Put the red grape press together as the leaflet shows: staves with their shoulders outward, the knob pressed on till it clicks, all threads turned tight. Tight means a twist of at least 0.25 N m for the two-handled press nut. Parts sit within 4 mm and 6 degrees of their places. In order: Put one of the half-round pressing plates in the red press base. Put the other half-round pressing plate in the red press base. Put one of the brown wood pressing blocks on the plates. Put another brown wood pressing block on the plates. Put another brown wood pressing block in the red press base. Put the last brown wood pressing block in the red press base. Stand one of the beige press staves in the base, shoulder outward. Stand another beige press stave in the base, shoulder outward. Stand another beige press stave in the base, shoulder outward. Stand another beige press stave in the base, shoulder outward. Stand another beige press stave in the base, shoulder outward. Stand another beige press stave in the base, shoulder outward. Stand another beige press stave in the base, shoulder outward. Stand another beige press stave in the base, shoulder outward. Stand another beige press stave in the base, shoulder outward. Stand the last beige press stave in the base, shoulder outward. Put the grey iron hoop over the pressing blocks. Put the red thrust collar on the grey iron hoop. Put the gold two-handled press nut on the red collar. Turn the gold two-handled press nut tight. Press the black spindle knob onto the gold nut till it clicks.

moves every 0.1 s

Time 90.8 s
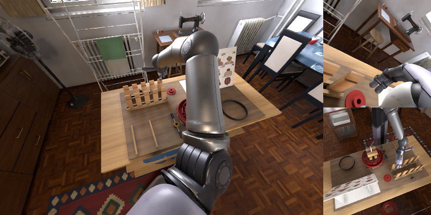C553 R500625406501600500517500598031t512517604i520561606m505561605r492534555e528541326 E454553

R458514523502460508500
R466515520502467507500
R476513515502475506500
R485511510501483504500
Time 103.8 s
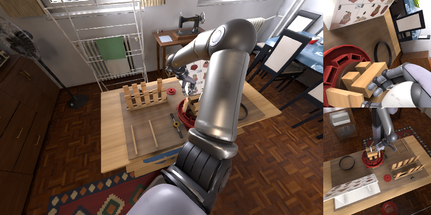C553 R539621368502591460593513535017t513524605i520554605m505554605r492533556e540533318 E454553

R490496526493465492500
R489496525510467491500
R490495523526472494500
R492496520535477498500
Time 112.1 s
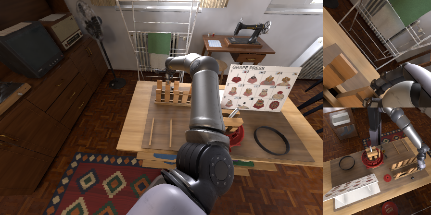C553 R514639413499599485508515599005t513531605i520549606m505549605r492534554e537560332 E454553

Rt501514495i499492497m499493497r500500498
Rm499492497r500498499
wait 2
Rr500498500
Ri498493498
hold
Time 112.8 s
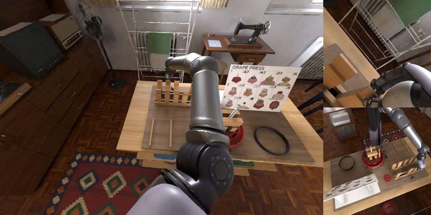C553 R514639413499599485508515599005t513531605i520548606m505548605r492530552e537560332 E454553

hold
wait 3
R500491498
R500483498
R500472498
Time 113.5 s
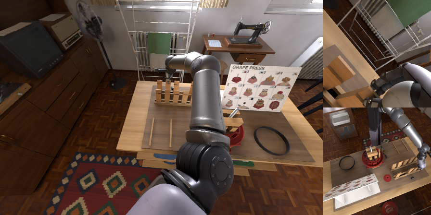C553 R514637413499599485508515599005t513531605i520548606m505548605r492530552e538559332 E454553

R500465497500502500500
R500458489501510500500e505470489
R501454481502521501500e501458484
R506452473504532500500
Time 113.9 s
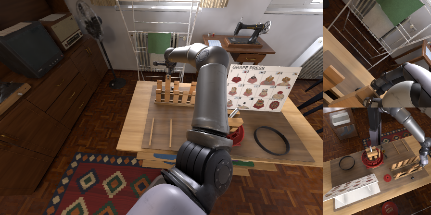C553 R514624410497599487520514597004t513531605i520548606m505548605r492530552e539551329 E454553

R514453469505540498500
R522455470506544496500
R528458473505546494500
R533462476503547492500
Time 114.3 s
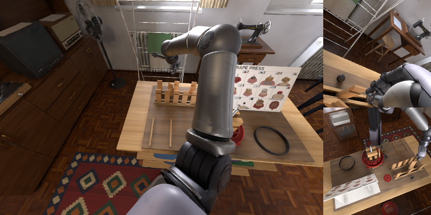C553 R521610401496600495562507578000t513538602i519545605m505544604r492530552e536536322 E454553

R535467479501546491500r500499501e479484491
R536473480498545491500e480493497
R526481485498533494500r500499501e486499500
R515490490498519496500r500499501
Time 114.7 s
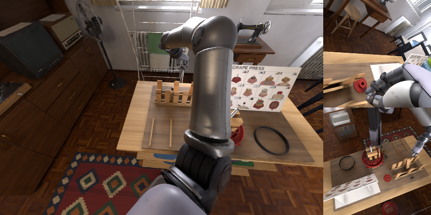C553 R531602396501600494590501543000t513538602i519545605m505544604r492529553e531531319 E454553

Rr500499501
Rr500499501
hold
Rt500499500i500502500m500504501r500503501
R498501498501496499500t500486502i501510501m501511502r500504501
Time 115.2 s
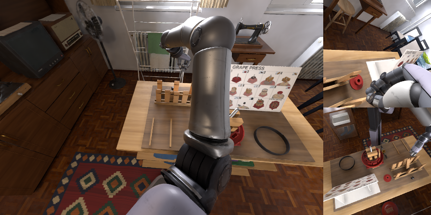C553 R532602395503600494592500540000t513538602i519545605m505544604r492529555e530532319 E454553

R496503497501490497500r500504501
R493510494503481494500r500503501
R489518492505472491500r500502500
R486527490507464489500
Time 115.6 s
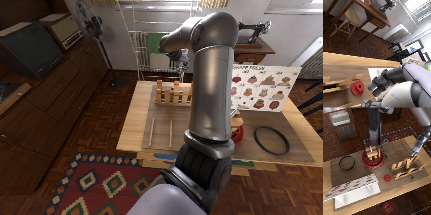C553 R531604394507600496586496551016t513525604i520554606m506554606r492533556e530529317 E454553

R485532489509460489500
R485534488510459490500
R486533487510461492500e471493492
R487533486509463493500e483500499
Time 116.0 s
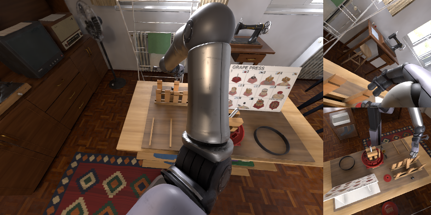C553 R527615392519597515551477583017t513524604i520555606m506555606r492534555e523525314 E454553

R488534486509464495500e510507507
R488534487509464496500e533515515
R489532489510466498500e545521518
R489529490510469499500
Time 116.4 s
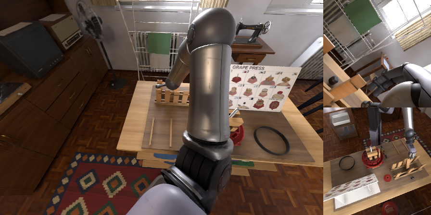C553 R525624389517594529519468593018t513524604i520555606m506555606r492534555e529529317 E454553

R490524492509475500500
R491518494507482501500
R494511496504489501500
hold
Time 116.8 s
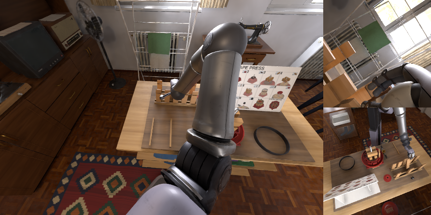C553 R521632387507591541494459591018t513524604i520555606m506555606r492534555e539535321 E454553

hold
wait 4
R500500500
hold
hold
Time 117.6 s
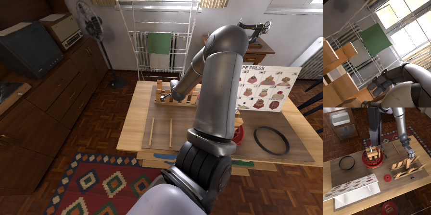C553 R521633387506591542492459591018t513524604i520555606m506555606r492534555e540536321 E454553

hold
R500505496
R500510493
R500515495
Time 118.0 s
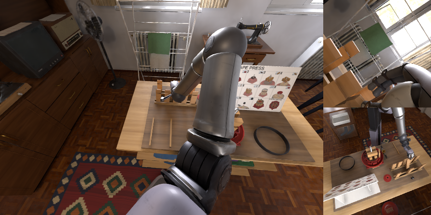C553 R521634387506591541492459591018t513524604i520555606m506555606r492534555e540537322 E454553

R500515499
R500514503
R499512504
R499508503500500501500
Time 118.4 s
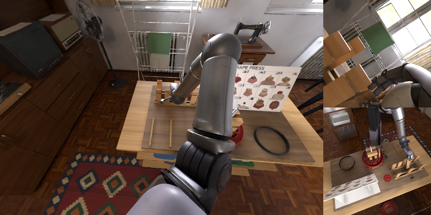C553 R521640387506591542492459591018t513524604i520555606m506555606r492534555e540541324 E454553

hold
hold
hold
hold
R499498498t500505500i500494500m500494500
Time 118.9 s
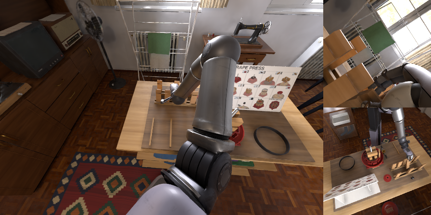C553 R521640388506591541493459591017t513525604i520555606m506554606r492534555e541542325 E454553

R498498498499500500500
Ri500493499m500494499
R499499499t500504500i500493499m499494499
Rt499504500i500494500m499498500
